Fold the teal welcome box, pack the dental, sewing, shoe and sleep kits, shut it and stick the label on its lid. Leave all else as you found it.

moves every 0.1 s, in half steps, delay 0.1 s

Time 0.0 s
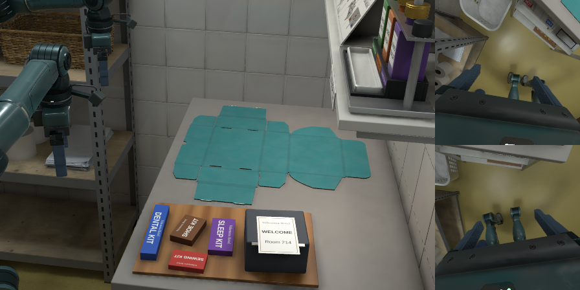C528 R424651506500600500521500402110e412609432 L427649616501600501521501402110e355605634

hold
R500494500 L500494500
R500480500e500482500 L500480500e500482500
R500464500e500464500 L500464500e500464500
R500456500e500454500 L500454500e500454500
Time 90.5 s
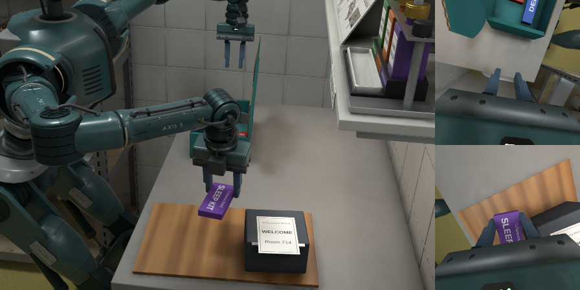C528 R507664508508598519593500463049e437613461 L518657661498598483401500512030e456610711

R483488605500554500500
R484494608500552500500e540476527
R484496608502552501500e548468536
R484498608502552501500e553468543
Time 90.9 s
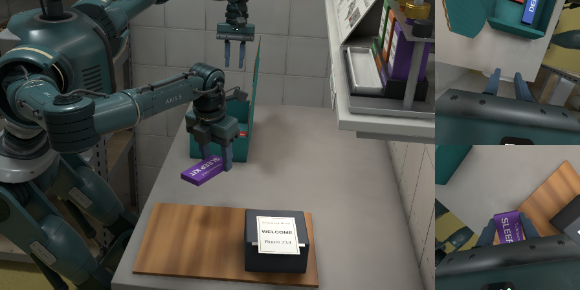C528 R503662533515598514570500428049e445608467 L518657661498598483401501512030e456610711

R491500608500552500500e564470558
R501498609500552500500e570468572
R515500605503552500500e571470586
R527502603501552498500
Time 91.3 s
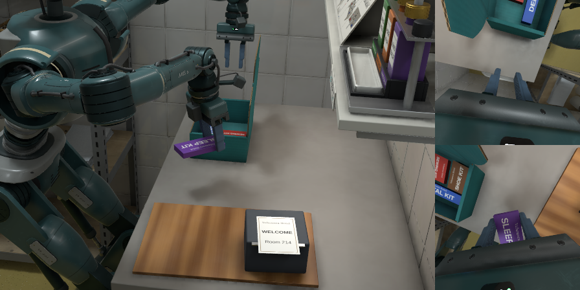C528 R504662553519598509543500410049e459602481 L518657661498598483401501512030e456610711

R536502602500552500500
R536502602500550500500
R537504601501550498500e549490614
R537506601501548498500e539496616
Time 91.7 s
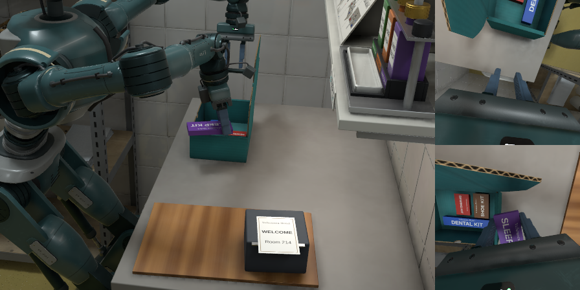C528 R512663577521598500503499400049e472599505 L518657661498598483401501512030e456610711

R534520598501538498500e532508613
R529534589501524498500e524522600
R519528554
hold
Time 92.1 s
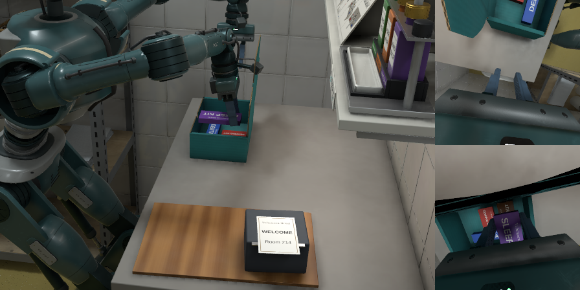C528 R517668592521598497488500401049e478602525 L518657661498598482401500512030e456611711

R501500498
R498500499500500500500
R500500500
hold
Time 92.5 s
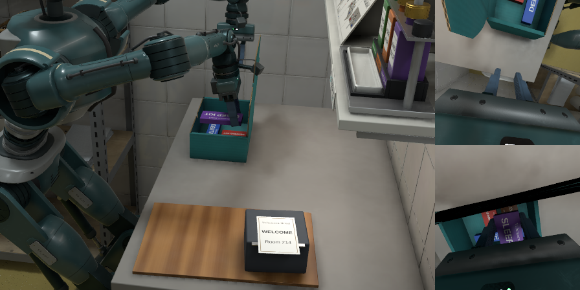C528 R517668592521598497487500401049e478602525 L518657661498598482401501512030e456611711

hold
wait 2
R500500497
hold
hold
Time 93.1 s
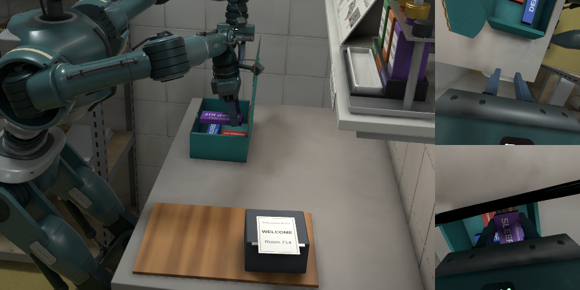C528 R517668592521598497488500401049e478602525 L518657661498598482401500512030e456611711

hold
R500524500
R497548500
R496560502
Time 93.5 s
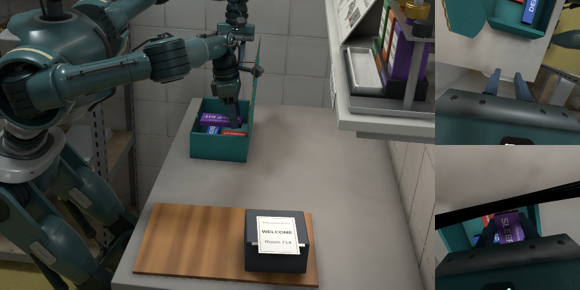C528 R517673592521598497488500401049e478604525 L518657661498598482401501512030e456611711

R497554500
R497546500
R498536499e503512503
R500520500
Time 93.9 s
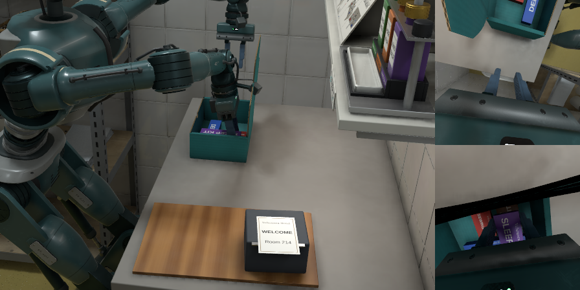C528 R517683591521598497488500401049e480609525 L518657661498598482401501512030e456611711

R500508500500500500508
hold
hold
R500498500
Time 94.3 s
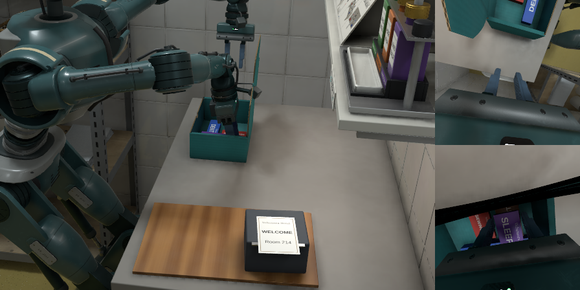C528 R517684592521598497488500401057e480609526 L518657661498598482401500512030e456610711

hold
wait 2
R497458500
R493416502498498499500
R492398501488486492500
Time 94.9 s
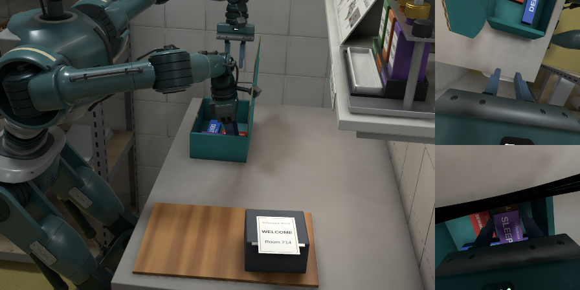C528 R516678592521598497488500401057e479605525 L518657661498598482401500512030e456610711

R493408499474470488460e481434525 L498500499500496500506
R498416499462456480460 L495504490500476500500
R498418499453446475460 L489506480498454499500
R497420497451444474460 L485506474498442499500
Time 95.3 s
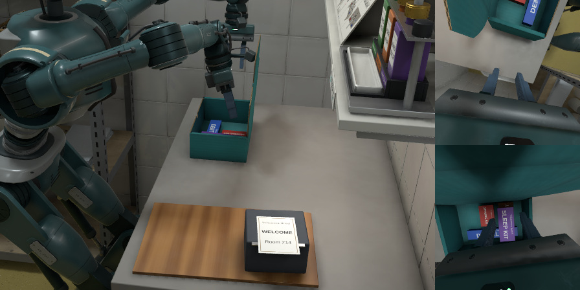C528 R515659591534593484511479403042e474591531 L517657660500598482400501501036e455611712

R500420497451444474462 L487506473497440497500e486500507
R501420496451444474500 L487508473497440497500e486498507
R500422497451444474500 L485508474496440499500e492502503
R500420497451444474500 L485508474496438499500e493498502
